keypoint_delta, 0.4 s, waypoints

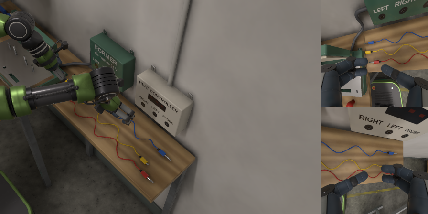R -28 816 628, 47 88 8, 75 -35 -56, 26, tips 0 -22 129, 12 21 130, -12 21 130. L -274 797 819, 19 87 45, 56 28 -78, 26, tips 0 22 129, 12 -21 130, -12 -21 130. Base. Camera 961, 9 76 64, 99 -12 0

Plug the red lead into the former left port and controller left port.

R533513439557469511527473474t500500501i500500501m500500501 L509525482506470556489477527t500500501i500500501m500500501
